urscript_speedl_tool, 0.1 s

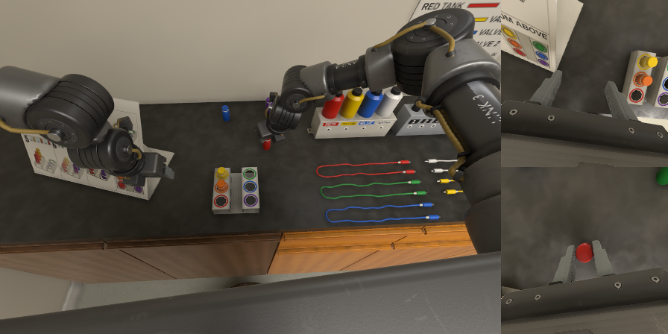R 58 588 518, -16 91 39, 92 0 38, 26. L -249 494 309, 1 94 34, 100 0 -3, 70. Base. Head -7 56. Camera 641, 0 83 56, 100 0 0

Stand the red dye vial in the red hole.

speedl(in_tool([0.060, 0.000, -0.126, 0.00, 0.00, 0.00]), a=5) # right
rq_move(222) # right
speedl(in_tool([0.000, 0.000, 0.000, 0.00, 0.00, 0.00]), a=5) # left
rq_move(93) # left
set_base([0.000, 0.000, 0.00])
set_head([0.00, 0.00])
